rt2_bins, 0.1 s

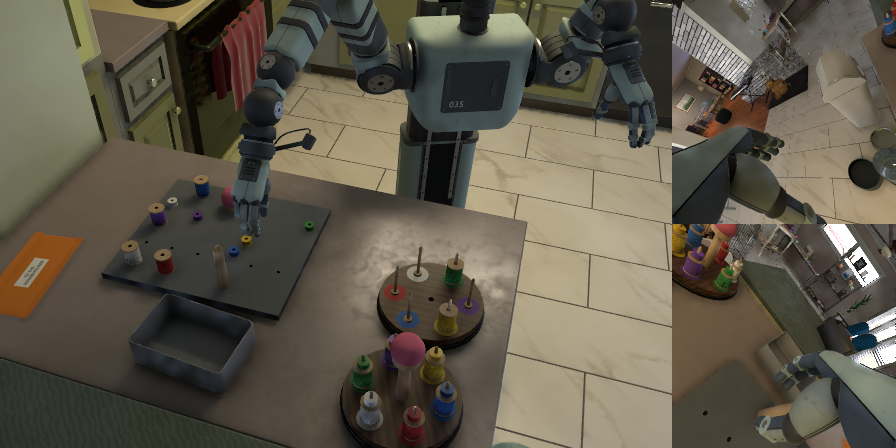R 499 -491 154, 1 0 -100, 94 -35 1, 42, tips 12 12 105, 20 66 105, 5 67 106, -8 34 55. L 446 167 280, 0 0 -100, -96 -29 0, 81, tips 13 10 103, 18 -89 104, 3 -89 105, -11 -90 102. Base. Camera 1383 -436 910, -75 7 -66, 9 100 0

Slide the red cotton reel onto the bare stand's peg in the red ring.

0 125 109 126 128 128 122 122 128 128 128 128 128 128 128 128 128 128 128 128 128 128 128 128 128 128 0 128 128 128 128 128 128 128 128 128 128 128 128 128 128 128
